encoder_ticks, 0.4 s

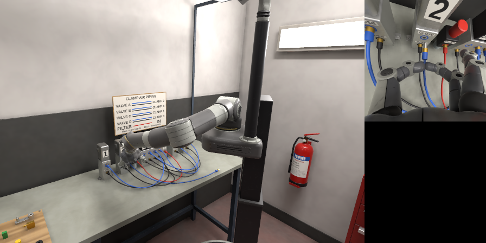R joints -74 94 -69 105 68 41 87, 638 49 103, 38 -50 -78, -53 -81 26, 0, tips 0 -13 159, 30 92 178, 0 8 163, -30 89 178. Torso joints 990. Base. Camera -36 1106 720, 29 -92 -27, -95 -30 2
1210,3116,1266,3242,2827,2511,3040,0,0,-13,159,30,92,178,0,8,163,-30,89,178,990,0,0,2048

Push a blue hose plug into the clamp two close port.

1247,3112,1264,3211,2816,2520,3027,1,0,-2,151,30,93,177,0,-12,148,-30,94,176,990,0,0,2048
